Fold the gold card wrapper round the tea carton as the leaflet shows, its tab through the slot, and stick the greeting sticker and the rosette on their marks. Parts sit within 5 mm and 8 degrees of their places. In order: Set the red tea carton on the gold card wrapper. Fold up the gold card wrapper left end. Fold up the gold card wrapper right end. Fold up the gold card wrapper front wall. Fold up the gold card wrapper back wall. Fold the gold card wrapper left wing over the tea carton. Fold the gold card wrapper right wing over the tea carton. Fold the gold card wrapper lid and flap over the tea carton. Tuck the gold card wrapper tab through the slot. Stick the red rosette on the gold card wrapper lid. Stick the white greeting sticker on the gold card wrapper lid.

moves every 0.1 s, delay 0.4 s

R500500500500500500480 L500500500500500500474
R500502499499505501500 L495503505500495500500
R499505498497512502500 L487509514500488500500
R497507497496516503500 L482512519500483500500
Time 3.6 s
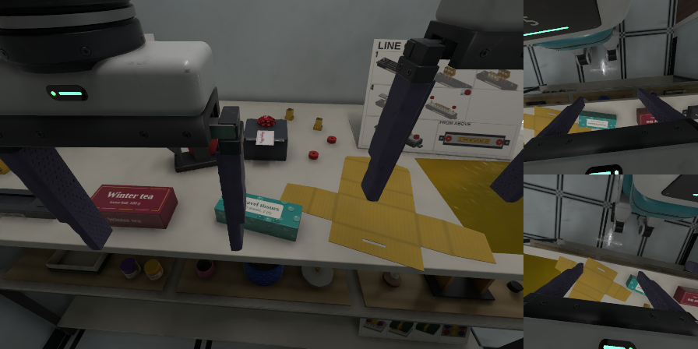C541 R545544293500600500400500501128e610489256 L476552285500600500400500501128e402497278

R497508497496517503500 L481513521500482500500
R498507497496517503500 L482512520500482500500
R498507497496517503500e503500495 L482512520500482500500
R498508497496517503500 L481512521501482500500
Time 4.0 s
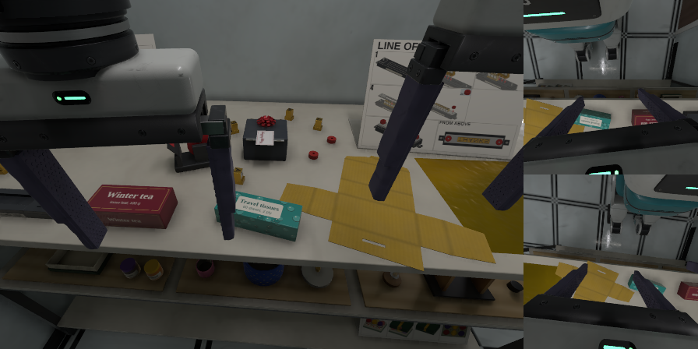C541 R545546292498600497401498513108e610490256 L472555288500600500401500489119e400498278

R498507497497517503500 L481513520501483501500e490506495
R498507497497517503500 L481513520500483501500e491505495
R498507497496517503500 L481512521500482500500
R497507497496517503500 L481512521501482500500
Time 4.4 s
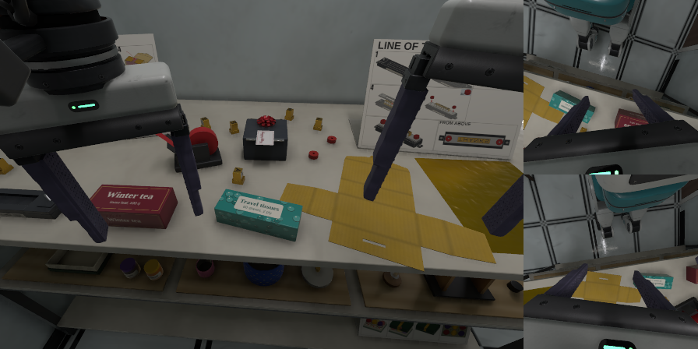C541 R544549291492599493408495539108e612491255 L464560297501600499408500462102e393503276

R497507497496516503500e509511500 L482512520501482500500
R498507496496516503500e510513500 L482512520500482500500
R498508497496517503500e509510497 L481512520500482501500
R497508497496517503500e508506494 L481512520501483501500
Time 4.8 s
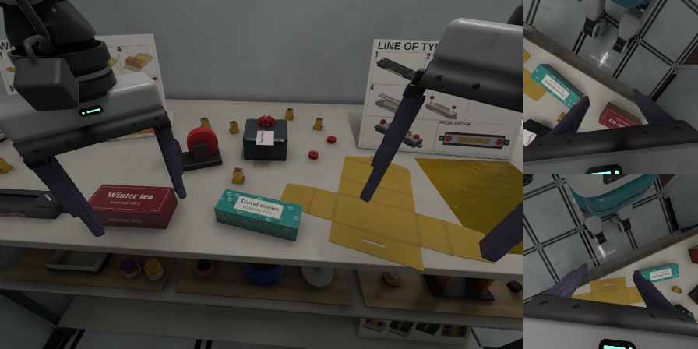C541 R543552290485598490422494562108e614492253 L456566307500600499421500438102e389507274

R498507497496517503500e509507494 L482513520501483500500
R498507497497517503500e511513497 L481513520500482500500
R498508497497517503500 L481512521500482500500
R498507497496517503500 L482512520500482500500
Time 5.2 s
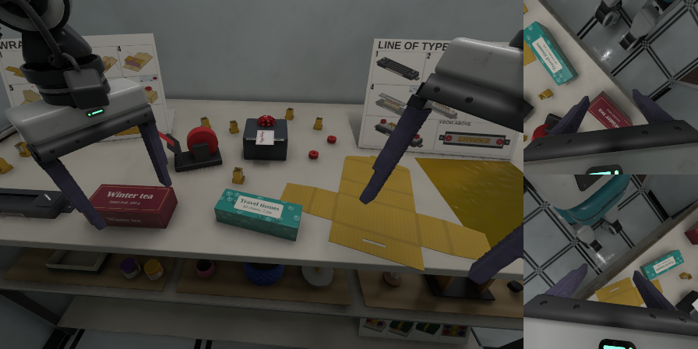C541 R542555288478597489440495580108e618496253 L447571315500600500441500419102e386510273

R498506497496517503500 L482512520501482501500
R498505498497512503500 L481513520501483501500
R499503499 L481513520501483500500
L486509515500487500500
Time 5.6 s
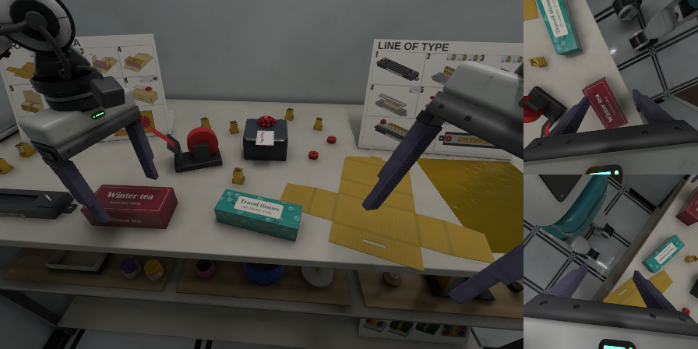C541 R541559287471595491464498593108e622501251 L439577325500600499465500406102e384513273

R500500500500500500500 L494504506500494500500
hold
hold
L500502500501501500497
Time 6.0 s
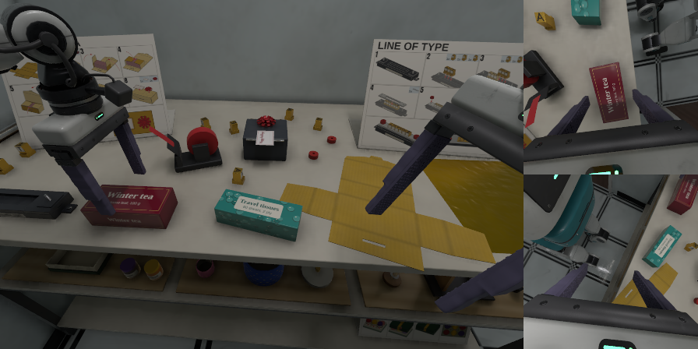C541 R540561286466594492477500597108e624504248 L431583333500600500491500400102e384516274

L501516499500500500497e499502500
L502530497
L502532497
L501526499
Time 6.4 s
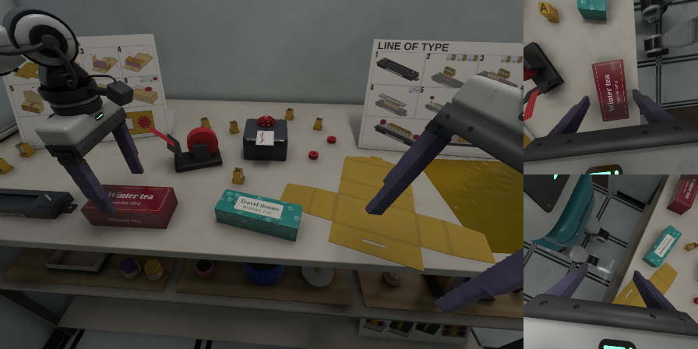C541 R540561286466594492477500597108e624504248 L431583334500600500494500400102e384516275

L500514500
L500505500
hold
L500500500500500500472
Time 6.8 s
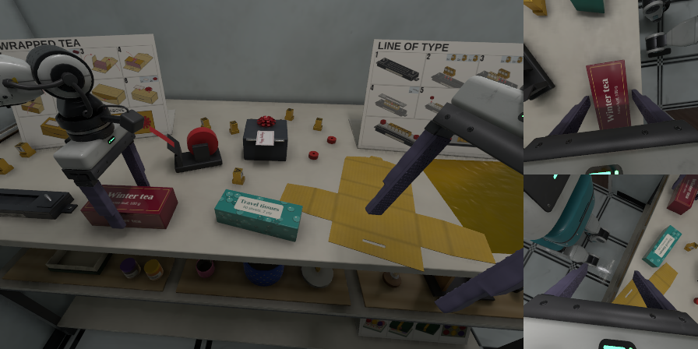C541 R540561286466594492477500597108e624504248 L431595333500600500494500400099e384519275

hold
hold
hold
hold
hold
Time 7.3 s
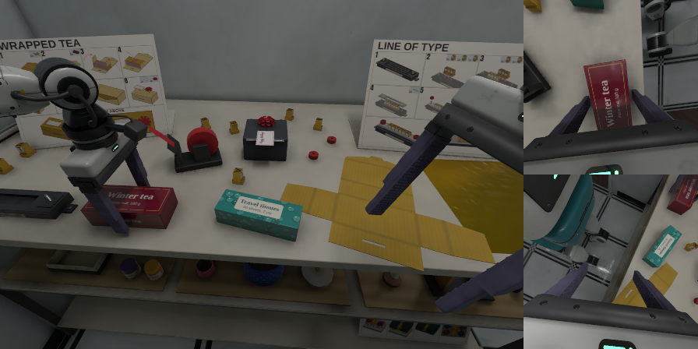C541 R540561286466594492477500597108e624504248 L431597333500600500494500400099e383521276

L500500500500500500497
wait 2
R500503520 L500485500500497500500
R501507539 L502470500500494500500
R501508547e484494525 L512465499500493500500
R501508547e482494524 L524468496500493500500
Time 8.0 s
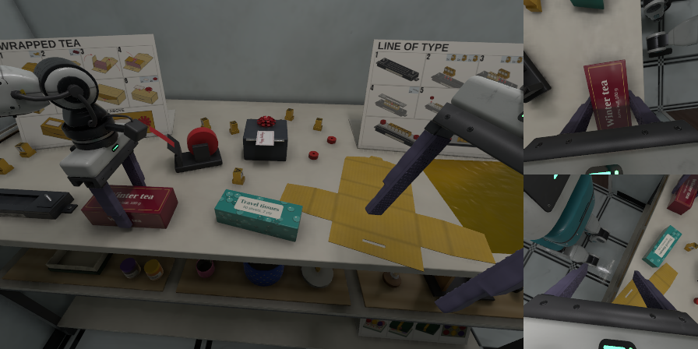C541 R540561286466594492477500597108e624504248 L431597333500600500494500400074e383521276

R501508546 L537478494500494500500e519482511
R501508547 L548489493500494500500
R501508547 L553495492500494500500
R501509547 L553496492500494500500
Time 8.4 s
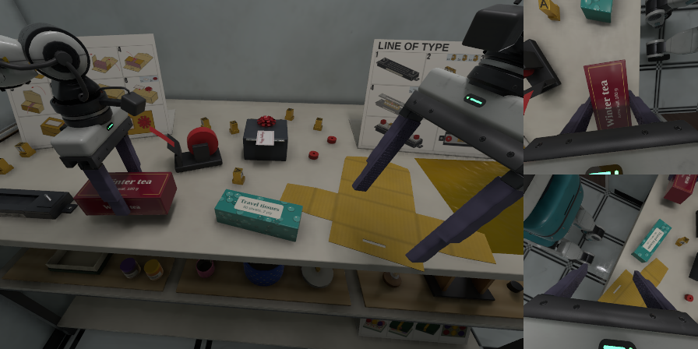C541 R541563302466594491477501597108e620502256 L435585332500600500503500400074e385517275

R500508547 L552495492500494500500
R501507544 L553494492500494499500e536488515
R501504527 L553495492500494499500
R500501509 L549495492500495500500
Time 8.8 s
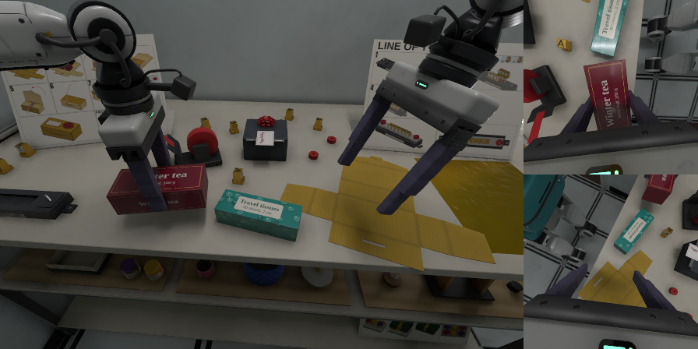C541 R541567322466594491477501597108e612502268 L456581329500600500512500401074e395511282

L530497494500497500500
L510499499
hold
hold
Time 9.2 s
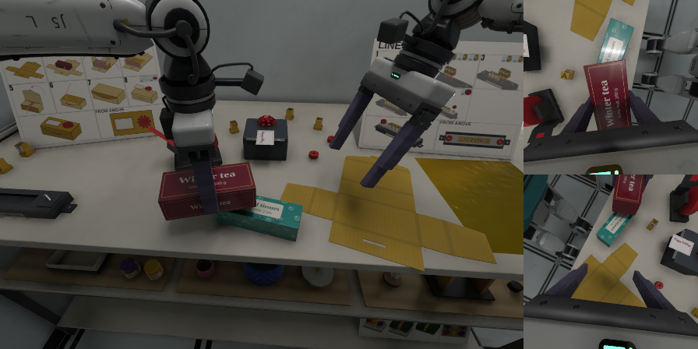C541 R541569337466594491477501597108e603505278 L479578326500600500521500402074e411506289

hold
hold
B500500497
B500500486
